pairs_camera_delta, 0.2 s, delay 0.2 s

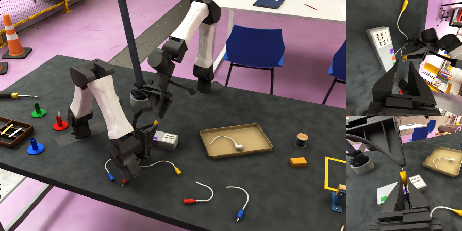R -68 37 1194, 59 -23 77, 80 26 -54, 13. L -48 -4 1200, -34 94 -6, -49 -23 -84, 28. Camera 1680, 0 -81 -59

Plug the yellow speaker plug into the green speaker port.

R: position x=-16 y=+8 z=-1 rotation rx=-10.2 ry=-2.0 rz=+0.5 grip=-10 | L: position x=+16 y=+4 z=+2 rotation rx=+14.0 ry=-2.6 rz=-1.7
